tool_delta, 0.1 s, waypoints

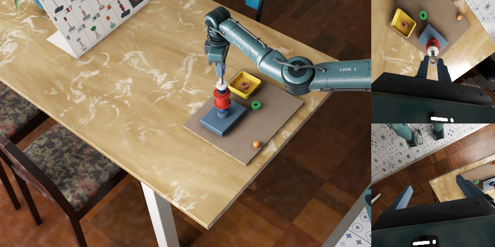R 507 1209 1313, 0 100 0, -79 0 -61, 110. L -11 1318 1271, 0 100 0, -25 0 -97, 22. Camera 1573, -7 78 63, 100 9 0

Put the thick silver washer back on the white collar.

R500500501 L500499514500500500478
